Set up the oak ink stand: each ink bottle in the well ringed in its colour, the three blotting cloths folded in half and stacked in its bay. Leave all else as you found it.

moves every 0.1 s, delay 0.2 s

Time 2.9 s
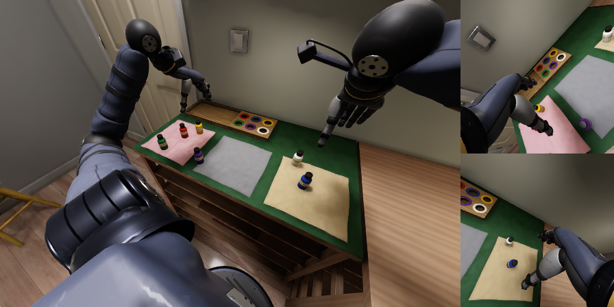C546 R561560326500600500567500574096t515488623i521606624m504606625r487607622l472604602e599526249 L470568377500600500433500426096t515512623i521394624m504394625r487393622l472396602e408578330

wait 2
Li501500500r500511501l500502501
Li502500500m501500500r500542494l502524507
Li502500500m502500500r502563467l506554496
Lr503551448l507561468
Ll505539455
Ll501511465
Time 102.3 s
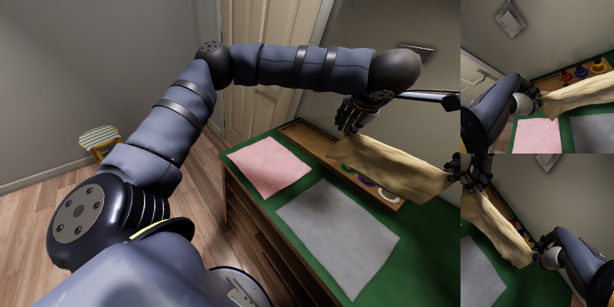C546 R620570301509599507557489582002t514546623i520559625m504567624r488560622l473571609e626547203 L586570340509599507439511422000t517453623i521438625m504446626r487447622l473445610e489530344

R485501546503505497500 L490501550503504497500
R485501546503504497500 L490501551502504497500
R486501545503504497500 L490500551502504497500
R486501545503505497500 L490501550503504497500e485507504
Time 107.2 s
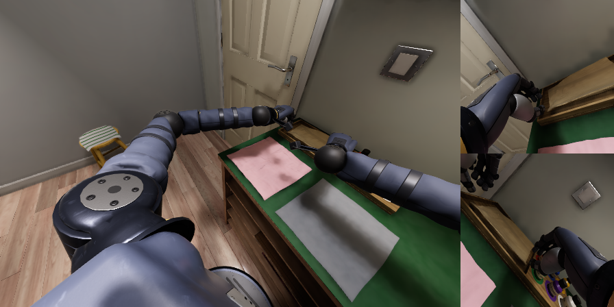C546 R595604350545585529549450571015t515532625i521561626m504562625r488562622l473564609e604555252 L566604395545585529438553442014t515468624i521439625m504438625r487438622l473436610e450574351

R500502477498501504500t500488500i500512500m500512500r500512500l500511500 L500502476497500505500t500513500i500486500m500487500r501490500l500489500e500494502
R501502463496502506500t500480500i500520500m500519500r500520500l500516500 L501502463496500507500t500521500i500479500m500484500r501483500l500483500e501496501
R501503454495503508500t500481500i500519500m500519500l500520500 L503502453495501508500t500519500i500481500m500482500r500481500l500484500
R501503449495503510500r500513499 L502503448494501509500i500489500r500487500
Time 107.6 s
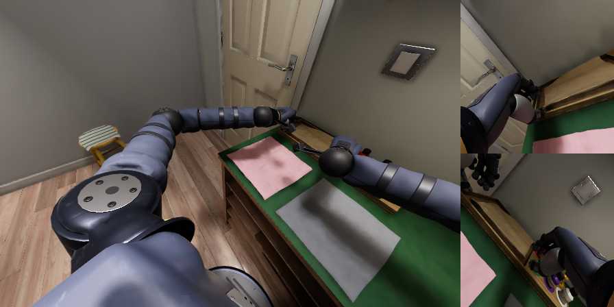C546 R595603343541587526552454572030t515525625i521569626m504569625r488570622l473571609e607554249 L566604388541587526436548440031t515476624i521430625m504430625r488431622l473428610e450572351

R500504448495503510500 L502503447494500509500m500493500r500493499
R500504447494503510500i500502500l500501500 L502503447494500509500l500497500
R500503447494503510500t500499500r500501500 L502503447494501510500e521497502
R501503447494503510500 L501504447494501510500e524495502
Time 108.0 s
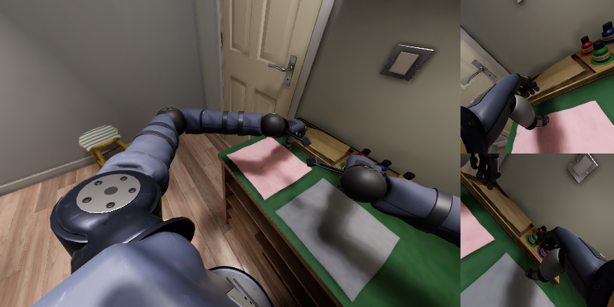C546 R594606321530594518560467573061t515509625i521585626m504585625r488586621l472588609e616552236 L566606365529594519430534437061t515491624i521415625m504415625r488415622l472415610e453571352

R501504447494503510500 L502503447494500509500e527497501
R501504447494503510500 L502503447494500509500e531500499
R500504448494503509500 L502503447494501510500e535500497
R500504449494503509500 L502504449494501510500e537500495
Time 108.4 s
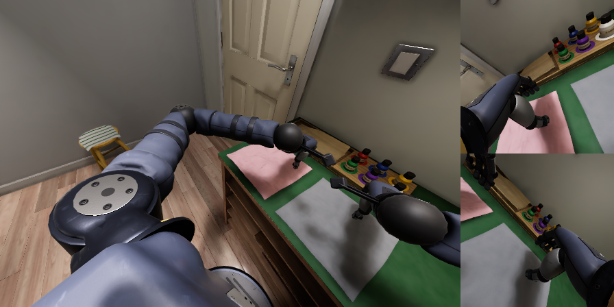C546 R594607297516598510567482572062t515508625i521585626m504585625r488586621l472588609e623552218 L566607341516598510426519435062t515492624i521415625m504415625r488415621l472413610e463570352

R500504453495503509500 L501503453495500508500e534501494
R500503464496502507500 L501502463496500506500e528499494
R500502475497502505500 L501502475497500505500e520501495
R500501488 L500502489e510501497
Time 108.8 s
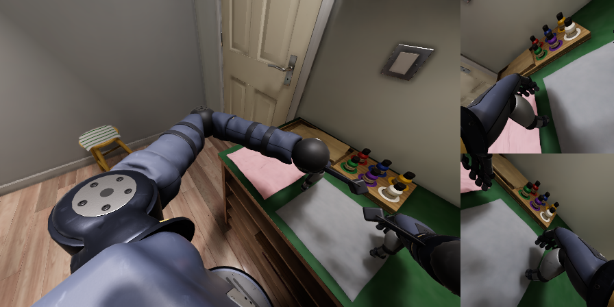C546 R593609276503600502572496570062t515508625i521585626m504585625r488586621l472588609e626552198 L566609319503600502424504435062t515492624i521415625m504415625r488415621l472413610e478570350

R500500497499500501500 L500501497
hold
hold
hold
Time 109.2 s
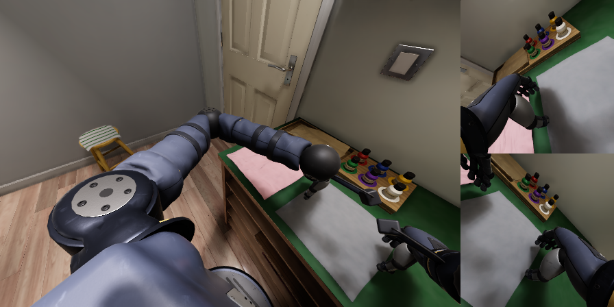C546 R593609271500600500572500569062t515508625i521585626m504585625r488586621l472588609e626552191 L566609314500600500424500434062t515492624i521415625m504415625r488415621l472413610e484570349

R502509501 L501509499
R503518502 L502518498
R503521501500499500500 L502521498
R502520500 L501519499
R501516500 L500516499
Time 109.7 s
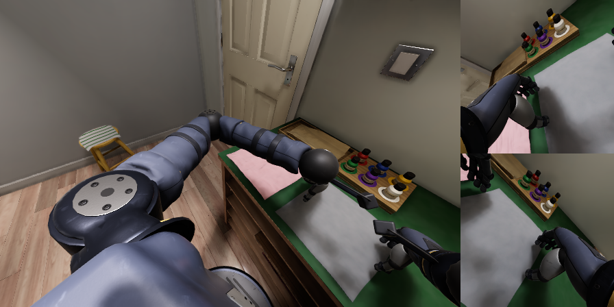C546 R594613271500600500572500569062t515508625i521585626m504585625r488586621l472588609e627554191 L567613314500600500424500435062t515492624i521415625m504415625r488415621l472413610e484573348

R500512500 L500511500
R500507500 L500506500
hold
hold
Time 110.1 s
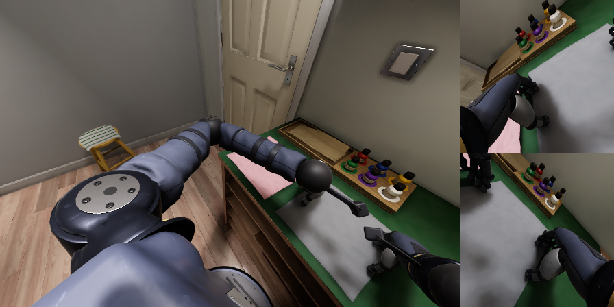C546 R594620271500600500572500570062t515508625i521585626m504585625r488586621l472588609e626558191 L567620314500600500424500435062t515492624i521415625m504415625r488415621l472413610e484577347

R499501499t500504500i500496500m500495500r500495500l500496500 L499501499t500494500i500506500m500505500r500505500l500503499
R498501498 L498501499499499500500
R497501497t500504500i500496500r500495500l500496500 L497501498t500494500r500505500l500503499
R497501497t500504500i500496500m500495500r500495500l500496500 L497501497t500495500i500505500m500505500r500505500l500505500
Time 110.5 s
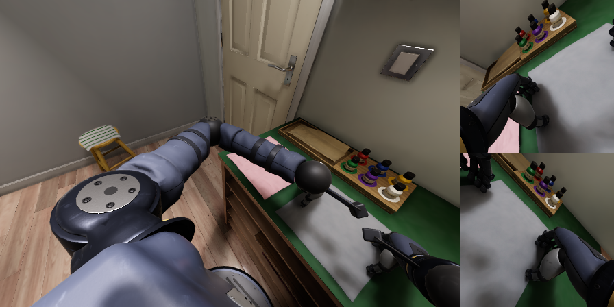C546 R594621271500600500572500570060t515509625i521583626m504585625r488584622l472585610e626558191 L567620314500600500425500434058t515489624i521418625m504415625r488417621l473415610e484577347

R497501497500499500500t500504500i500495500m500495500r500495500l500496500 L497501497500499501500i500505500m500505500r500505500l500506500
R497501497t500504500i500495500m500495500r500495500l500496500 L497501497t500497500i500505500m500505500r500505500l500506500
R497501497t500504500i500495500m500495500r500495500l500496500 L497501497t500497500i500505500m500505500r500504500l500505500
R497501497t500504500i500494500m500495500r500495500l500496500 L497501498t500497500i500504500m500505500r500504500l500506500
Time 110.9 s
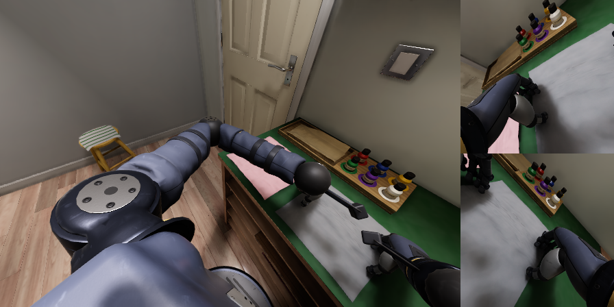C546 R593621270500600500571500570050t515514625i521578626m504580625r488578622l472580609e626559191 L566620313500600500425500433047t515483624i521424625m504418625r488423621l472421609e484577347

R498501497499499500500t500504500i500494500m500495500r500495500l500496500 L497501498t500497500i500504500m500505500r500504500l500506500
R498501497t501504500i500494500m500495500r500495500l500496500 L497501497500499500500t499496500i500504500m500505500r499504500l500505500
R497501497t500504500i500494500m500495500r500495500l500496500 L497501497i500504500m500505500r499504500l500505500
R497501497t500504500i500494500m500494500r500495500l500496500 L497501497t500496500i500504500m500506500r500504500l500505500
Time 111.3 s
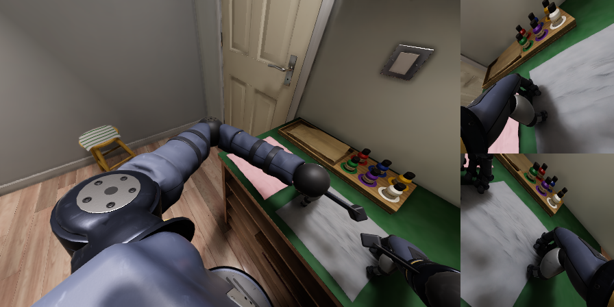C546 R592621269500600500570500571040t515519624i521571626m504576626r488571622l472575609e626559190 L565620312500600500426500433040t516480624i521429625m504421626r488428621l472428609e484577347

R497501497t500505500i500493500m500494500r500495500l500495500 L497501498499499501500t500496500i500504500r500504500l500505500
R497501496500499501500t500505500i500493500m500494500r500495500l500495500 L497501498t500496500i500505500m500506499r500504500l500505500
R497501496t500505500i500493500m500494500r500495500l500495500 L497501497t500496500i500505500m500506499r500504500l500505500e500498501
R497501496t500505500i500492499m500494499r500495500l500494500 L497501497500499500500t500496500i500505500m500506500r500504500l500505500e500498501
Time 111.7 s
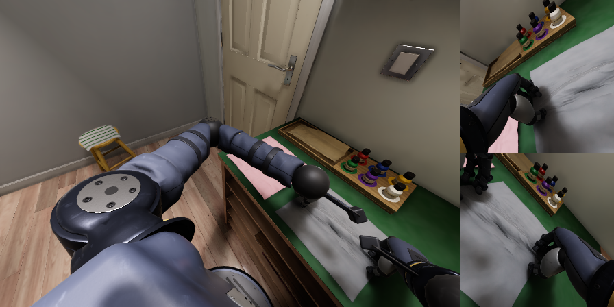C546 R591620269500600500570500571029t515524624i521564626m504572626r488565622l472570610e626559190 L564620311500600500427500432031t515476624i521434625m504424626r487433621l472434609e484578347

R497502497t500505500i500492499m500493499r500495500l500494500 L497501498t500496500i500505500m500505500r500504500l500505500
R497502497t500505500i500493499m500493499r500495500l500494500 L497501498t500496500i500506500m500505500r500504500l501505500
R497501496499499500500t500505500i500493500r500495500l501494500 L497501497t500496500i500507500m500506500r500504500l501505500
R497501496t500505500i500498499m500495500r500495500l501494500 L497502497t500496500i500504499m500505500r500504500l500505500
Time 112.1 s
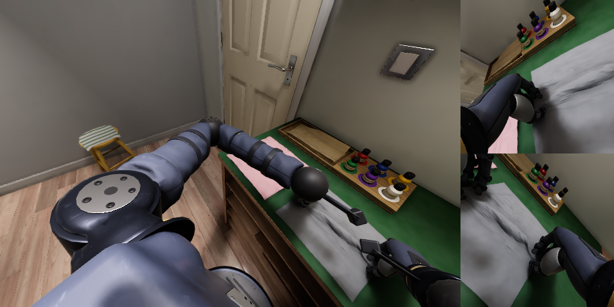C546 R590620268500600500569500572017t515529625i521557626m504566625r488559622l472563610e626559190 L563620310500600500427500431022t515471624i521438626m504430626r487438621l472441609e484577347

Rt500505500m500495500r500495500l500494500 L497502497499499501500t500496500i500503499m500505500r500504500l500505500
R498502498t500505500m500495500r500495500l500494500 Lt500496500m500506500r500504500l500505500
R499502498500499500500t500506500m500494500r500495500l500494500 Lt500496500i500503499r500504500l500505500
Rt500506500r500495500l500495499 Lt500495500m500506500r500505500
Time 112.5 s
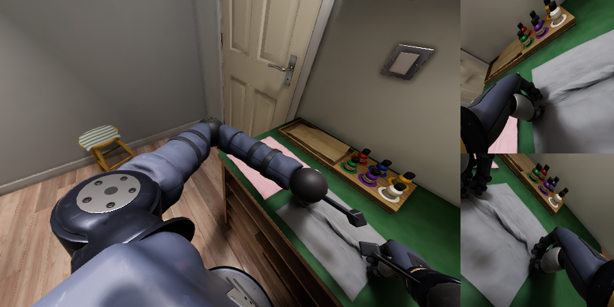C546 R589620267500600500569500573009t515535625i521556626m504561626r488553622l472555610e626559189 L562620309500600500428500431014t515467624i521438627m504437626r487443621l472447609e484577347

Rt500506500m500499500 L499502499500499500500t499495500m500506500r500505500
R499502498499500501500t500507499m500500499 Lt499495500m500506500r500505500
R499502498499499501500t500507499 Lt500495500m500506500r500505500
Rt500504499i500499500m500497499r500504500l500504500 Lt500494500m500506499
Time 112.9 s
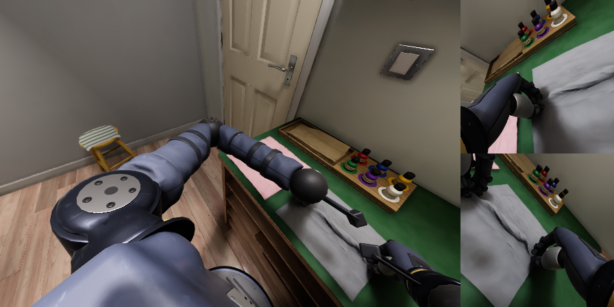C546 R589620267501600501568499573002t515540625i521555625m504559626r488547622l472549609e626559189 L562620309501600500429500430006t515462625i521438626m504444626r487449621l472451609e484578347

Rt501508497i500495499m500495499 Lt500493500m500505499
Rt502513494i499492497m500493498r500503500 Lm500501499
Rt502514494i499491497m500493498 Lt500495498i500503499m500504498r500499500l500499500
Rt502512495l500500501 Lt501487495i500508498m501508497r501500500l501500500
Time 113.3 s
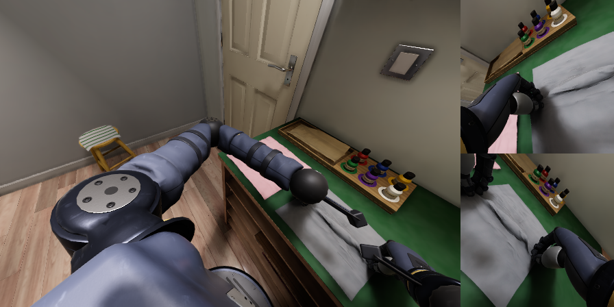C546 R589620267500600500567500574000t515546624i521555626m504558626r488551622l472553609e626559189 L562620309501600500429500430000t515458626i521441626m504447627r487453621l472451609e484578347

Lt502482493i499511497m501509497
Lt501483493r500501500l500501500
Rr500499500l501499500 Lm501509496
hold
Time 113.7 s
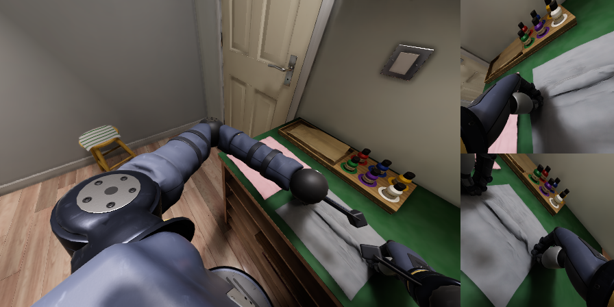C546 R589620267500600500567500574000t514548623i521555626m504555625r488551622l472553610e626559188 L562620309500600500429500430000t516454624i521445625m504447627r488453622l473451609e484578347

hold
R500494499 L500495499
R500487499 L500488499
R500484501 L500484500t502487495m500505498
R500486501 L500485500
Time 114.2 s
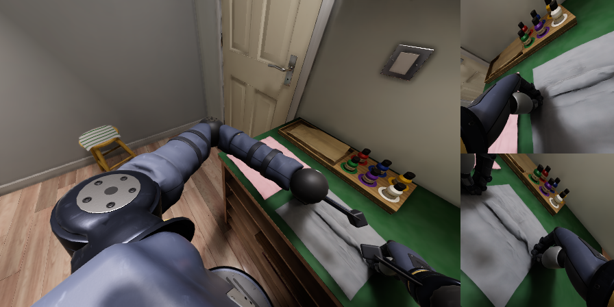C546 R589619266500600500567500574000t514548623i521555626m504555625r488550622l473552610e626558188 L561619309500600500429500430000t515452623i521444626m505451625r487453621l472451609e484577347

R500491501 L500491500
L500497500
Rt503508497i500493497m500498499r500501500l500501500 Lt501492496i500508497m500501498r500496500l500496500
R500500500t502499500i500498499m500501500
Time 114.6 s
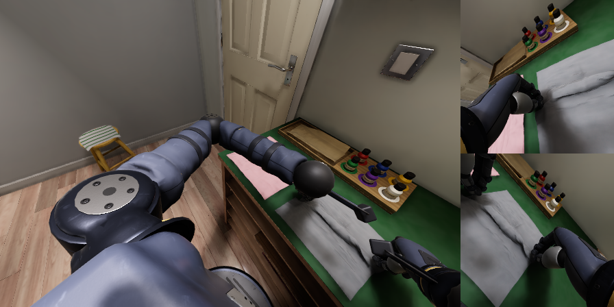C546 R589614267500600500567500574000t514548623i521555626m504555625r488550622l473552610e626556188 L561614309500600500429500430000t515452624i521444626m504452625r487453621l472451609e485575348

Rt501499500i500498499m500500499 Lt501491495m500502498
Rm500500499 Lt500496498i499505498m500501499
Rm500499500 Lt500500499i499502499m500499500
hold
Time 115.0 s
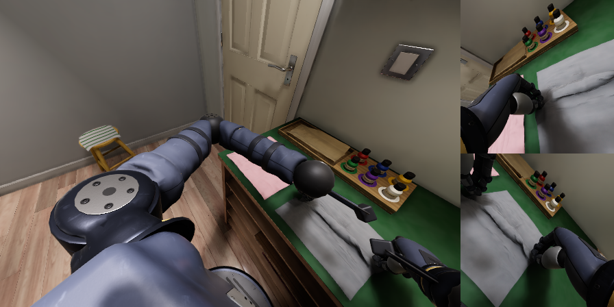C546 R589614267500600500567500574000t514546623i521555626m504556625r488551622l473553610e626555188 L561614309500600500429500430000t515452623i522444626m504451624r487450621l472448609e485575348

R503500501t501499500i500499500m500501501r500502500l499501500 L505500502500500501500t500502500i500501500m500498501r500498500l500498500
R510501503499501501500t501491501i500506501m500506501r499509500l499508500 L513501506499501501500t499510501i500495500m499491501r500491501l500492501
R516502505499502501500t501482501i500512500m500512500r500513500l499513500 L519501508499502501500t499519501i500489500m500487501r500486500l500484500
R518502507499503501500t501480501i500514500m500512500r500516500l500515500 L522501509499502501500t499520501i500487500m500484500r500483500e509496498
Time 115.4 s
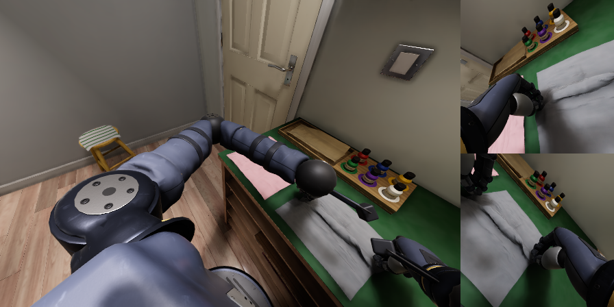C546 R590614267500600500567501574000t514545623i521555626m504556625r488552622l472554610e626555188 L563614310499600500428499430000t516455623i521443626m504450625r487448621l472446609e486575347

R518502507499503501500t500487500i500509499r500510500l500508500 L522502510499502501500m500488500l501493500e509495498
R518503507499503501500t500494500m500504500r500506500l501507500 L521503509499503501500t500506500i500496500r500494500l500494500
R514506505499502501500 L517506507m500497500l500496500
R508509503 L510509505499501500500
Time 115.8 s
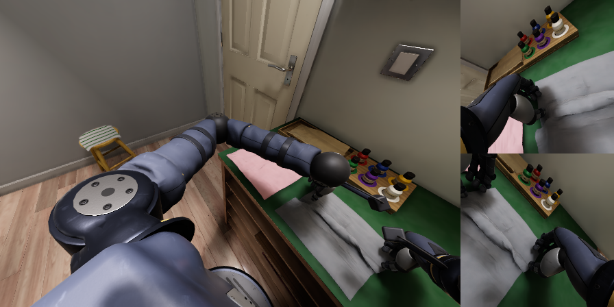C546 R598615270498600498571503571028t515525624i521569625m504568625r487568622l472568610e626555186 L572615314497600498426496433028t514475624i521431625m504433625r487431622l472432610e489573346

R504511501r500501500 L504511502
R501511501 L501511501
R499508500 L500508500
R499504500
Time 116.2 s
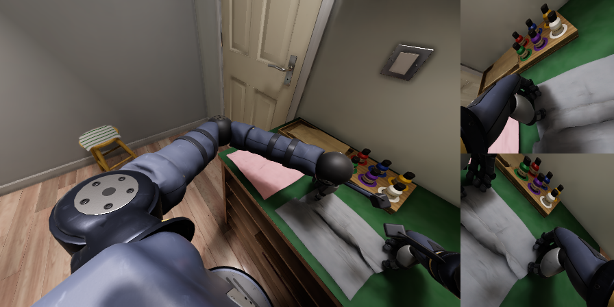C546 R602619271497600497571504570030t515524624i521569625m504569625r487570622l472572610e626557186 L576619315497600497425495434030t515476624i521430625m504431625r487430622l472428609e491575345

L499501500
hold
hold
R502500503i500500501e500496504 L501501502i500501500
R505500506 L502501505
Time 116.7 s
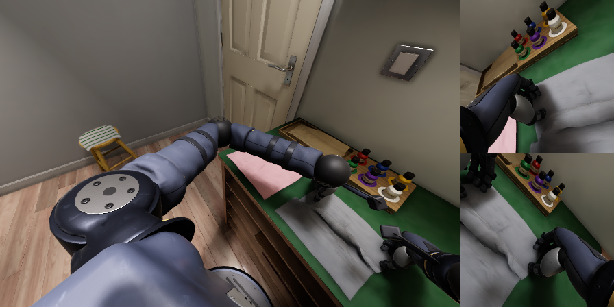C546 R601621271497600497571504570030t515524624i521569625m504570625r487570622l472572610e626558186 L576620315497600497425496434030t515476624i521430625m504431625r487430622l472428609e491576345

R506500508 L502500507
R506500509i500502500 L503500507
R506500508i500503500 L503501506i500499500
R506501508 L503500505i500498500
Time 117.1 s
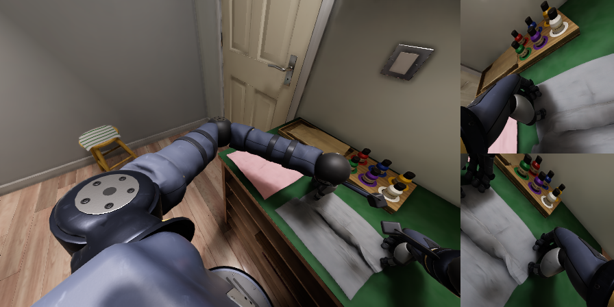C546 R603620273497600497571504570029t515524624i521567626m504569625r487570622l472572610e626556188 L577620317497600497425496434029t515476624i521432625m504431625r487430622l472428609e491576345

R505501508i499503500 L502500505
R505500508 L503500506
R506500508 L503501506
R506500508i500502501 L503500506
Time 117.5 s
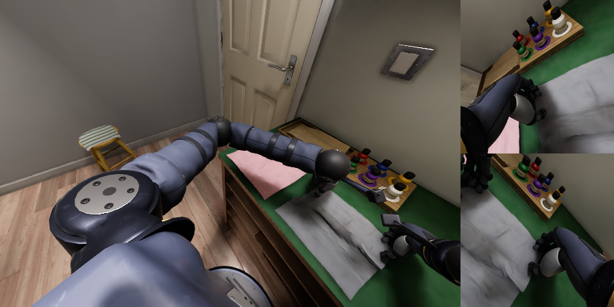C546 R605620277497600497571504570030t515524624i521568625m504569625r487570622l472572610e626556190 L578620319497600497425496434030t515476624i521431625m504431625r487430622l472428609e491576346

R505500508 L502500506i499498501
R506500508i501501501 L502500506
R506498507 L503498506i500498501
R504494507i501502500 L502494505
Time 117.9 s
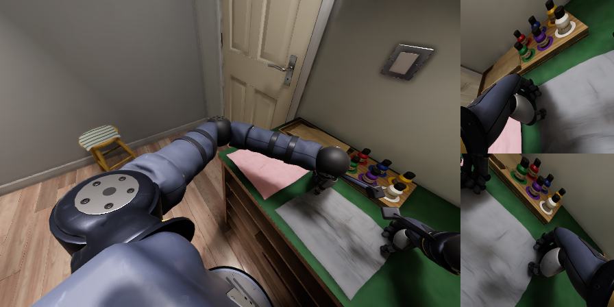C546 R608620280497600497571504570030t515524624i520569626m504569625r487570622l472572610e627556192 L579620322497600497425495434030t515476624i521431625m504431625r487430622l472428609e490575346

R499487503i500500499 L498487501e499489503
R492482497 L492482497501500499500i500501499
R482484489501500499500i500499500 L484484492
R475490484502500498500i500499500 L478490488501500499500
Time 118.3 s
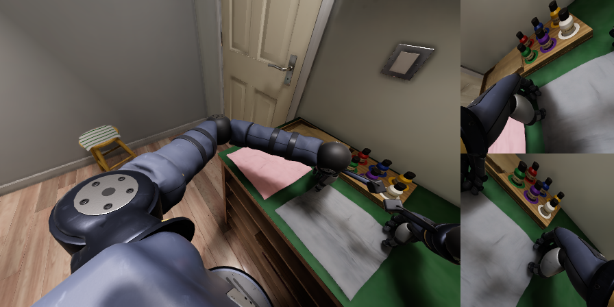C546 R609617282497600497571504570031t515524624i521571626m504569625r487570622l472572610e626555193 L579617323497600497425495434031t515476624i521429626m504431625r487430622l472428609e490573346

R473493483 L477493487501500499500
R474494483501501499500 L477494487501500499500
R478495486 L481495489501501499500
R483496490 L486497491
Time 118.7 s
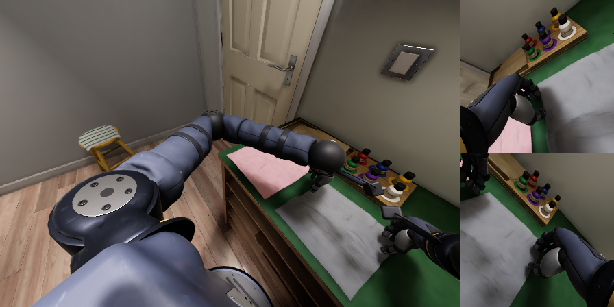C546 R600612277499600499571502570030t515524624i521569625m504569625r487570622l472572610e627554192 L571612319499600499425498434030t515476624i521431625m504431625r487430622l472428609e485572348

R491498494 L493499495
R497499498500500500500 L498500499
R500500500
hold
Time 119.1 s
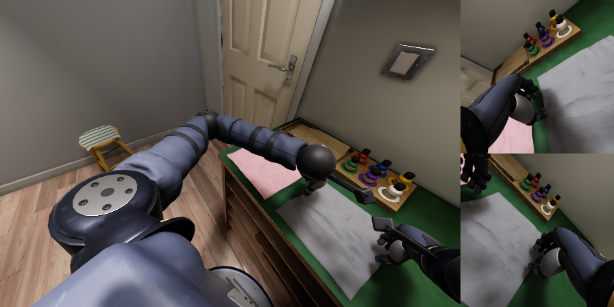C546 R592610272500600500572500569030t515524624i521569625m504569625r487570622l472572610e627553193 L565610315500600500424500434030t515476624i521431625m504431625r487430622l472428609e482572349

hold
hold
Rt500491500i500509500m500509500r500508500l500508500 Lt500509500i500491500m500490500r500491500l500491500
Rt500484500i500516500m500516500r500513500l501514500 Lt500516500i500484500m500484500r500484500l500484500
Rr500513500 Lr500486500
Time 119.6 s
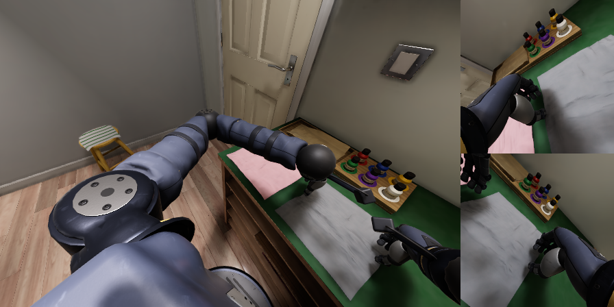C546 R592610272500600500572500569031t515524624i521569625m504570625r487570622l472572610e627553193 L565610316500600499424499434030t515476624i521430625m504431625r487430622l472428609e482572349

Rr500509500 Li500492500
Rl500503499
hold
Rl499502500
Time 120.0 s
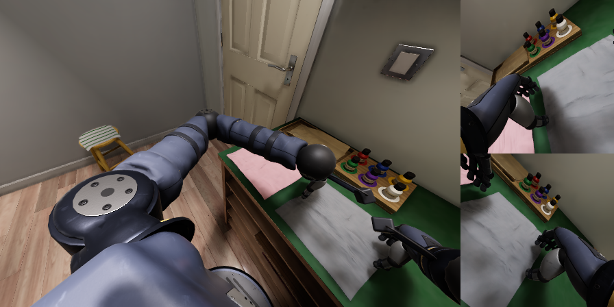C546 R592610272500600500572500569061t515509624i521585625m504585625r487585622l473586610e627553193 L565610316500600499424499434061t515491624i521415625m504415625r487415622l472412609e482572349

hold
R500504499 L500504498
R501511498 L501511495
R501517498e501505498 L502516494
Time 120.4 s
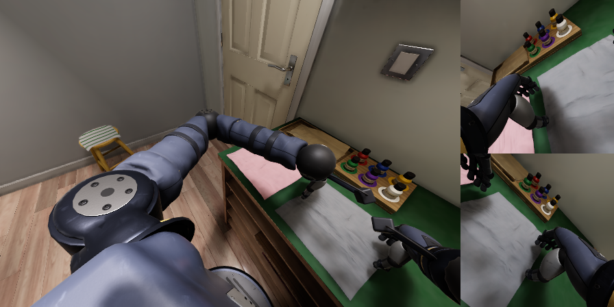C546 R592611272500600500572500569062t515508624i521585625m504585625r487586622l472589609e627553193 L565611316500600499424499434062t515492624i521415625m504415625r487415622l472412609e482572349

R501519498 L502518495
R501517499 L501516497
R500513499 L500513499e500503499
R500508500 L500508500
